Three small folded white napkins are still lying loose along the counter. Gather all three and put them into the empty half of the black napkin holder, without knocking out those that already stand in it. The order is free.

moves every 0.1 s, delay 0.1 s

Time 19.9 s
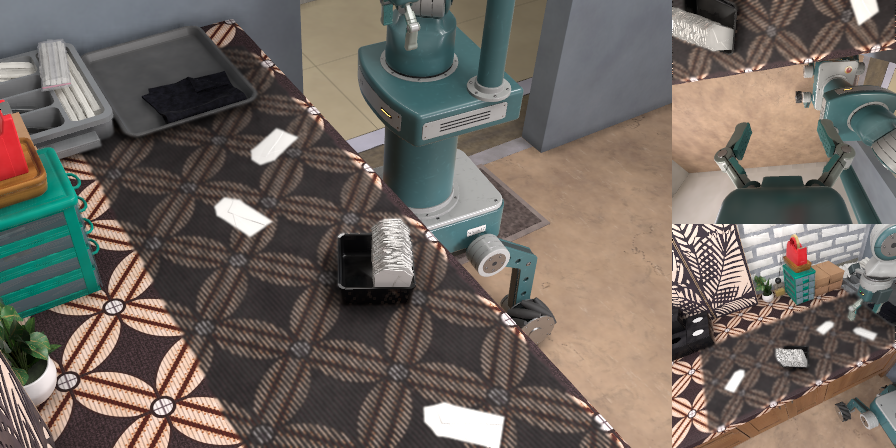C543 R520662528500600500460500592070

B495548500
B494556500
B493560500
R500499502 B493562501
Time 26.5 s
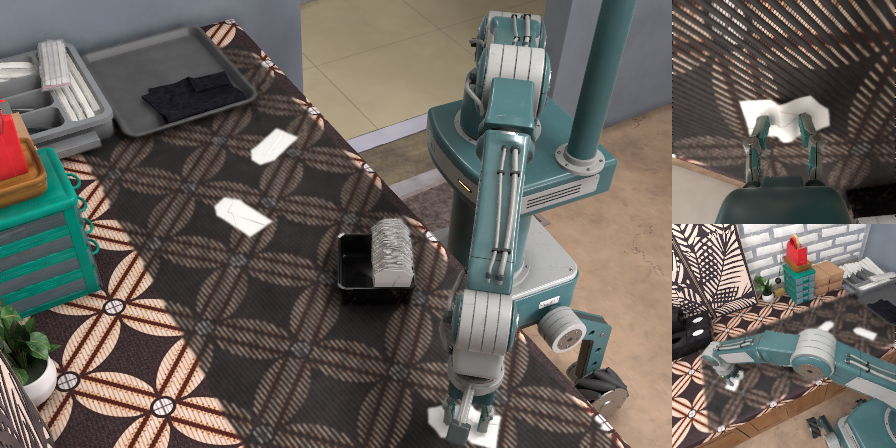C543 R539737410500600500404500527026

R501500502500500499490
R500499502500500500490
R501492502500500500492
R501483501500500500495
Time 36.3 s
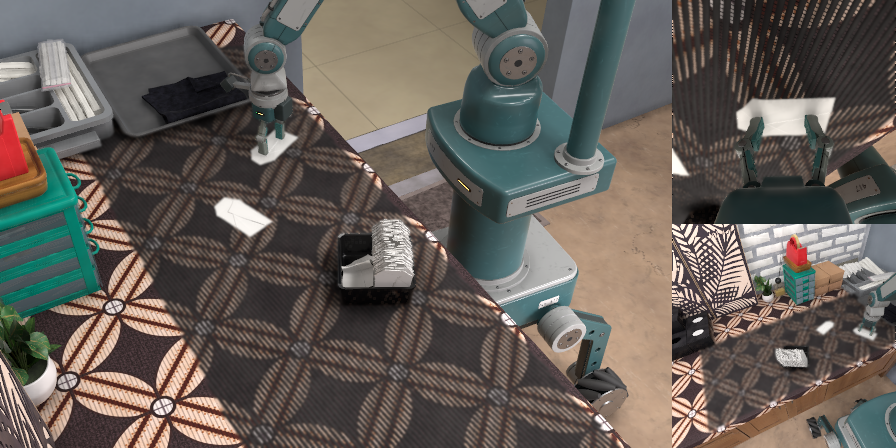C543 R466738563500600500549500587046

R501501501500500500497
R501501501500500500508
hold
hold
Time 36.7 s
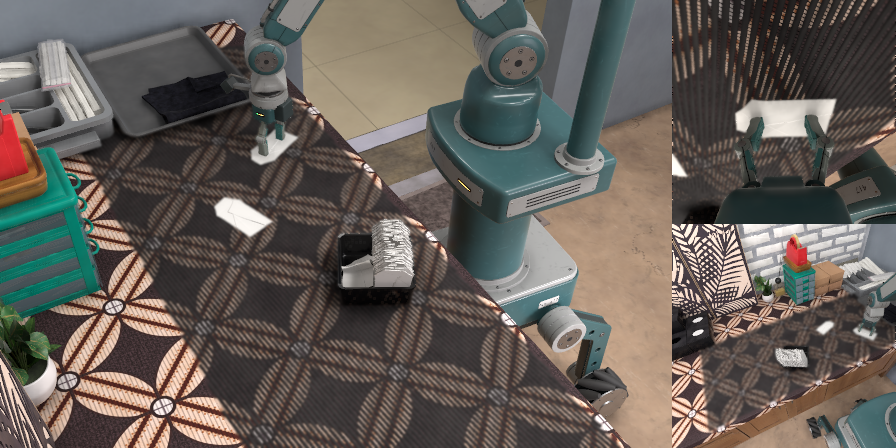C543 R466738563500600500549500587046

hold
hold
R501501501500500500490
R501501501500500500510
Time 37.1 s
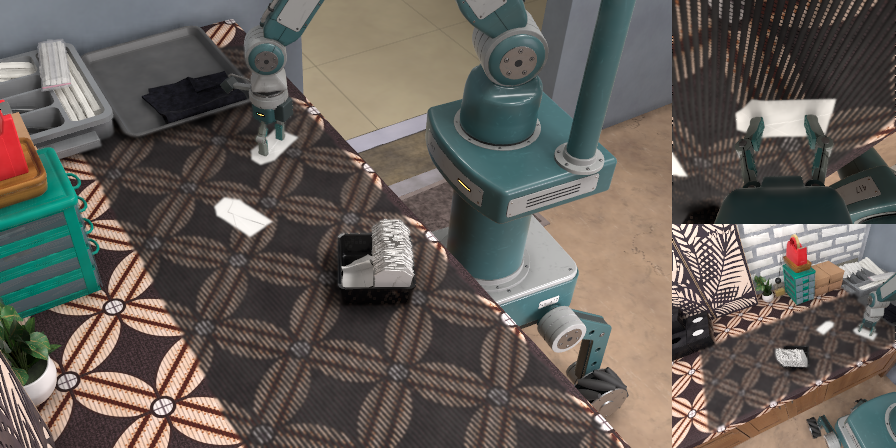C543 R466738563500600500549500587045

hold
R501502500500500500505
hold
hold
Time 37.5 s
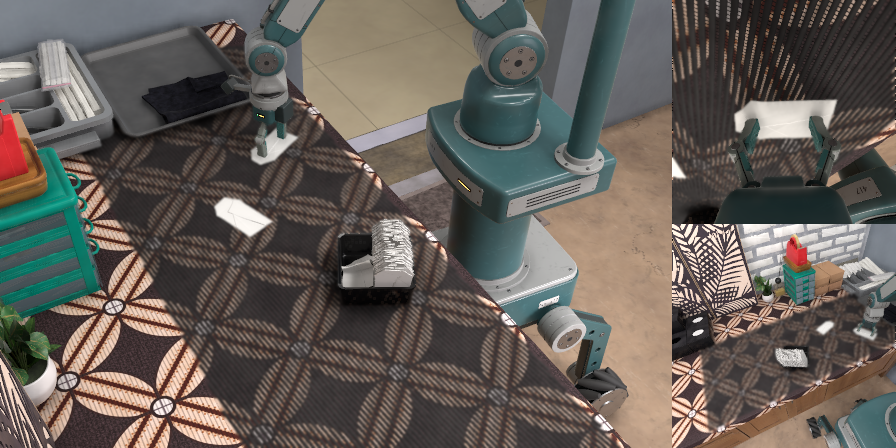C543 R466738563500600500549500587049

R501502501500500500493
R501504501
hold
hold
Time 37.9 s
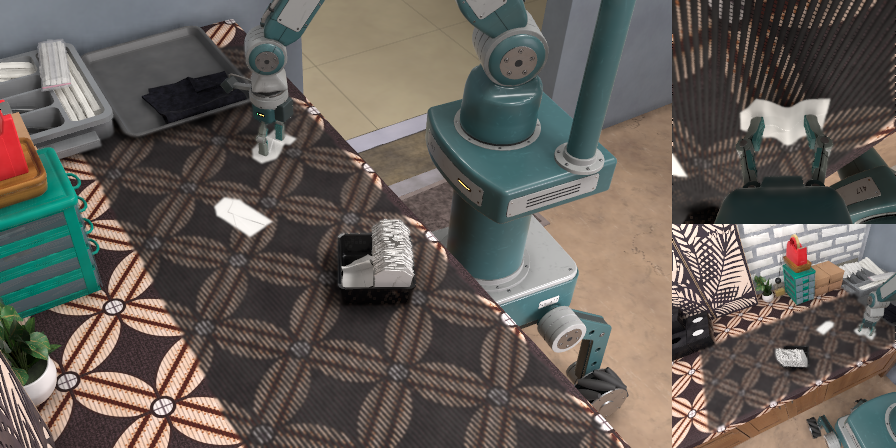C543 R466738563500600500549500587044

R501503501499500500490
R501501501499500500490
R501501500500500500490
R500501499500500500490
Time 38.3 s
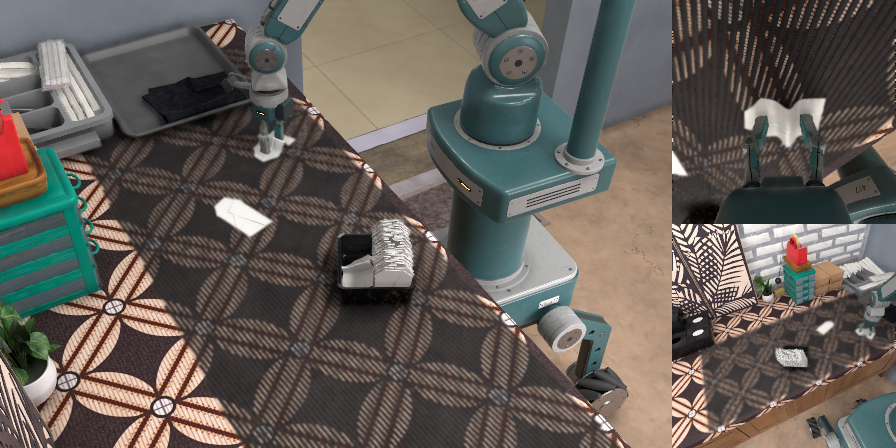C543 R466738564500600500549500587035

R500501500499500500490
R501501501499500500490
R501501501500500500490
R501500500500500500490
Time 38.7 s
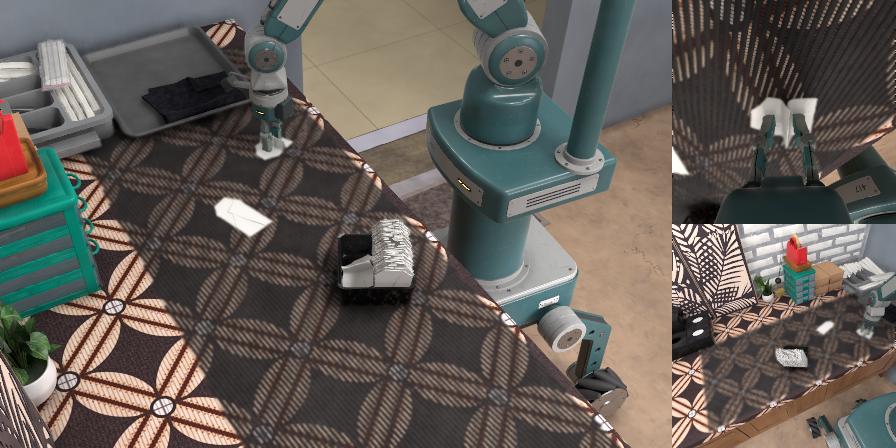C543 R466737564500600500549500587017

R501493500500500500492
R501484500500500500495
R501473500
R501466500
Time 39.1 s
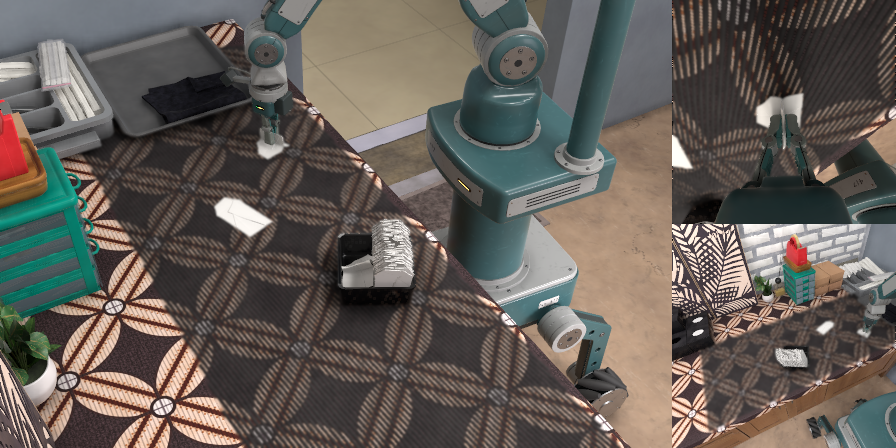C543 R466731563500600500549500587003

R501467501
R501474501
R501485501
R500494500
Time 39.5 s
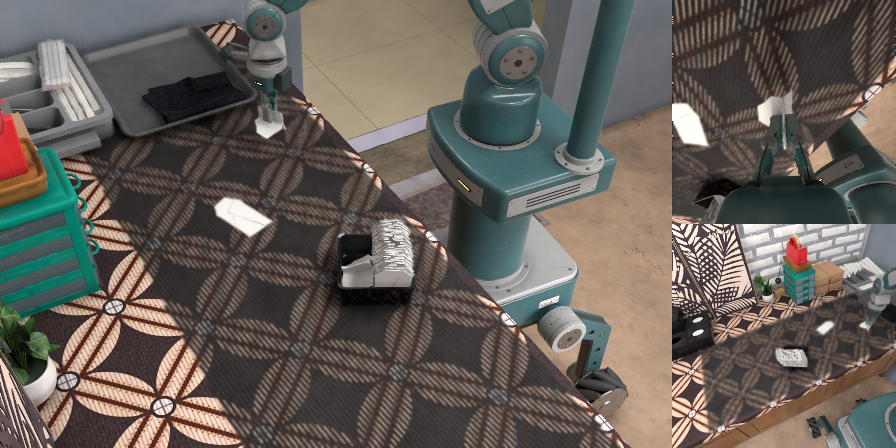C543 R466721563500600500549500587003

hold
hold
R506494489500498499500
R511490475499496498500
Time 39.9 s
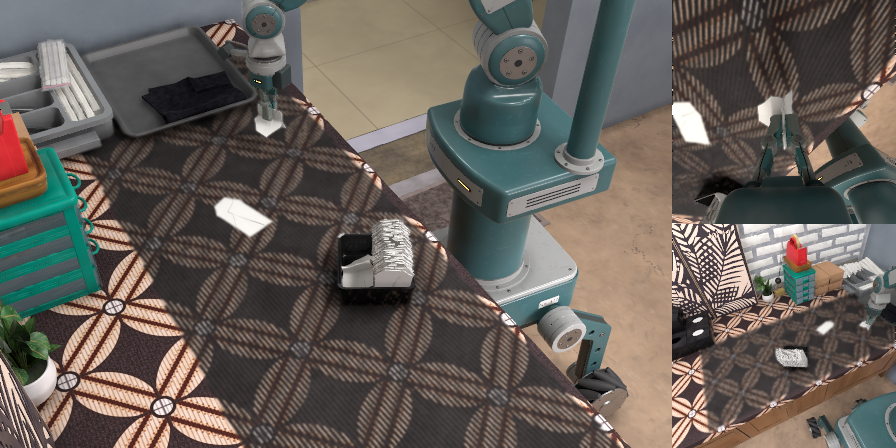C543 R466720561501600500548499587003

R516487464499494497500
R519485458499491495500
R520486454499490494500
R520488452499490494500
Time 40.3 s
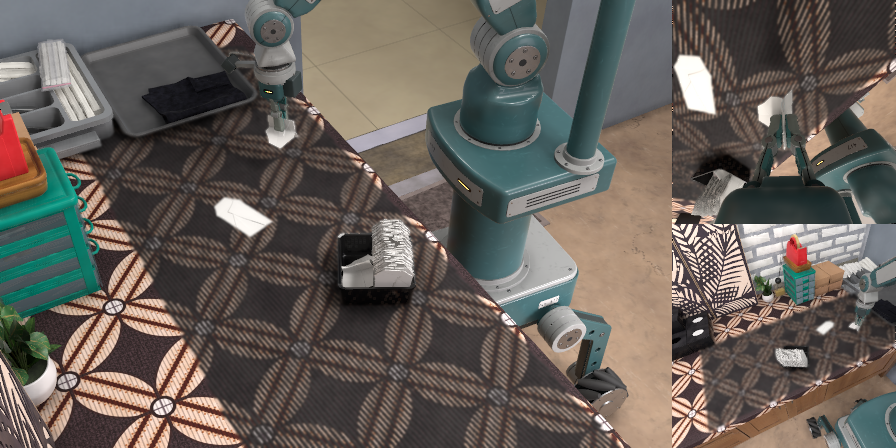C543 R474715543507600500537497593003

R521490452499490494500
R521492451498490494500
R521495451497490494500
R521498452497490494500
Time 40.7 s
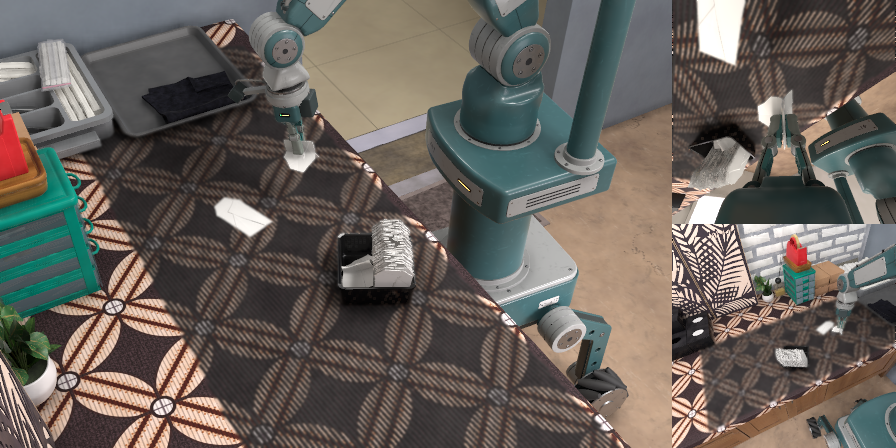C543 R483712522516599500523497597003

R521500452498491493500
R521500451497491494500
R521501451496490494500
R521501452497490494500
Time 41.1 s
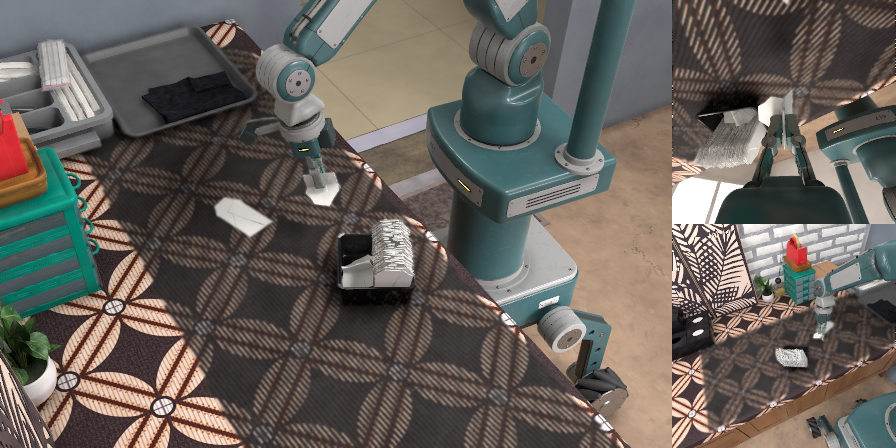C543 R492712500525597499508499600003

R520501454497492495500
R518501457497494496500
R515502465498497497500
R511501475
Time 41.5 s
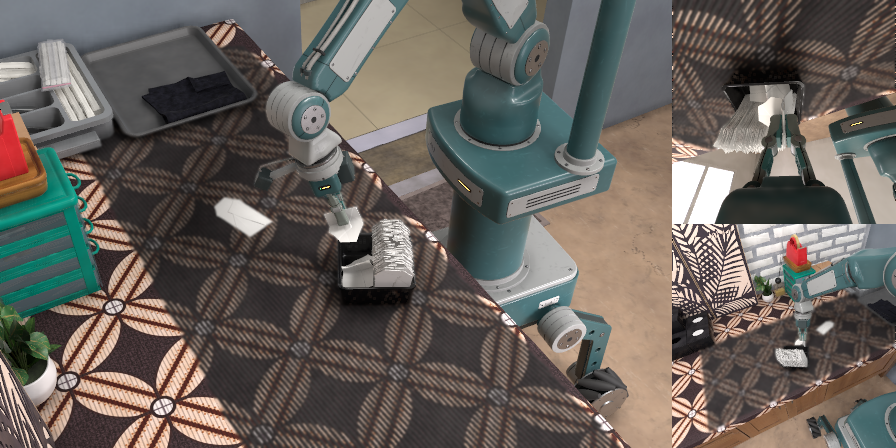C543 R500713481531595500499501600003

R506499488
hold
R500499501
hold
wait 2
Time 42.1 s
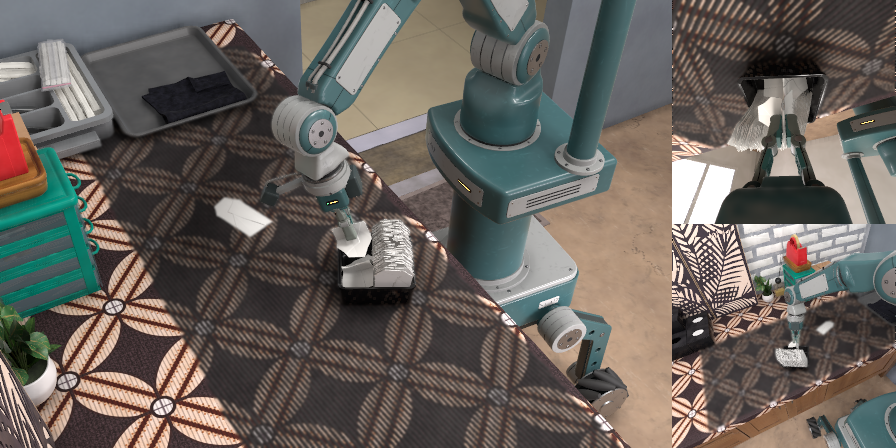C543 R501714478531595499499501600003

R500498502
R499498503
hold
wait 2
R504510500
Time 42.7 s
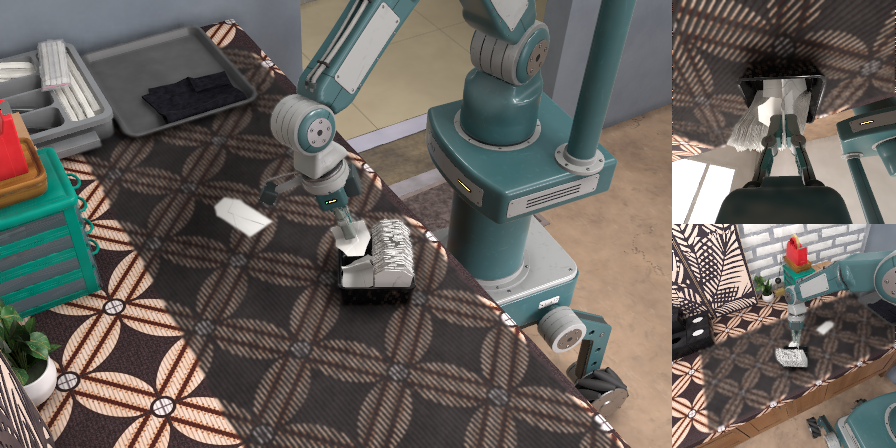C543 R501714478531595499499501600003

R507523500
R507530500
R505531500
R503526500
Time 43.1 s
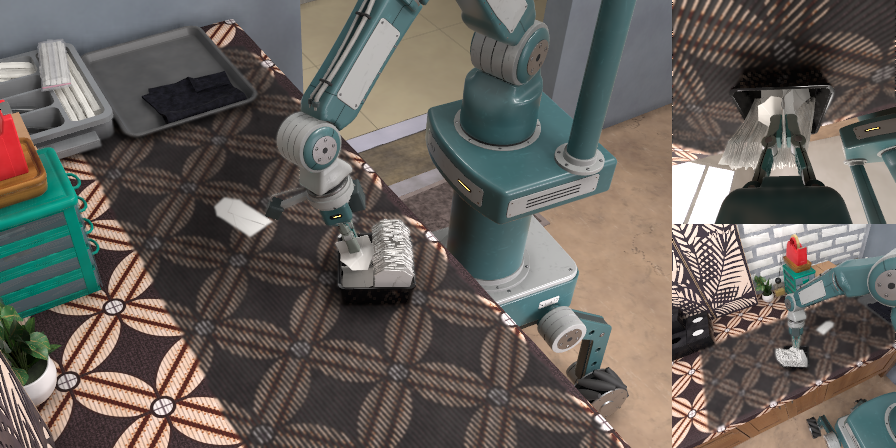C543 R503724478531595499499501600003

R502519501
R501509501
hold
hold
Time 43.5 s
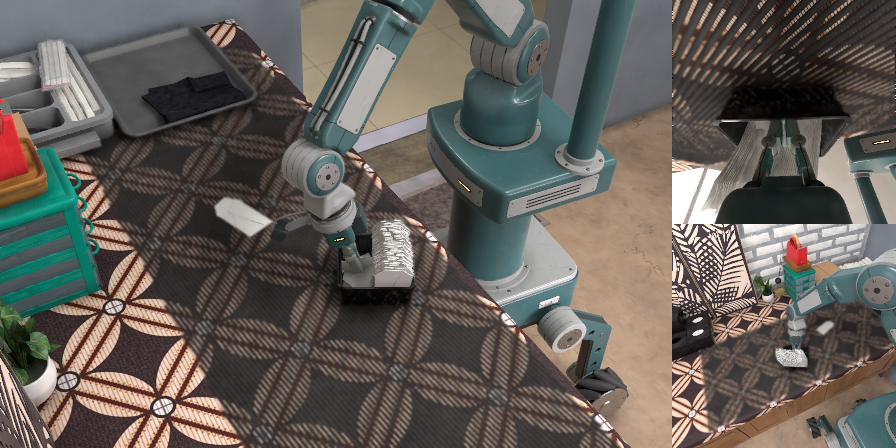C543 R503732478531595499499501600003

hold
R501498502500500500540
R500495502500500500540
R497484502500500500540
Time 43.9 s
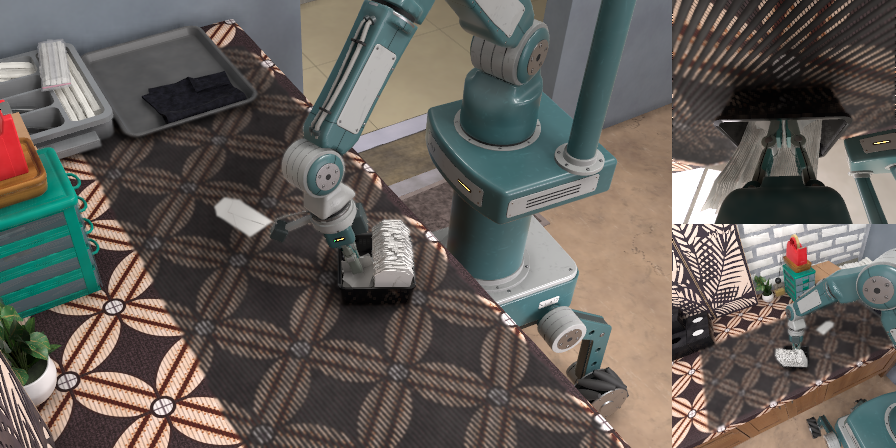C543 R504731478531595499499501600009

R492473503499499501500
R485464507499498501500
R479461512499496502500
R474470519497490504500
